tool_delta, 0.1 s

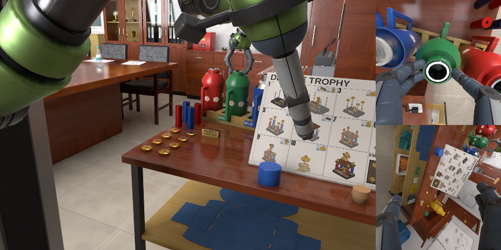R 114 48 349, 41 60 69, -14 -70 70, 126, tips 0 -75 146, 12 74 147, -12 74 147. L 215 176 1260, 1 100 -2, -87 2 49, 42, tips 0 29 144, 12 -30 146, -12 -30 147. Base. Camera 405, 0 32 95, 100 -1 0

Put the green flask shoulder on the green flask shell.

R500500500500500500500 L500500501500500511485t500468487i500527491m500527491 B500500500
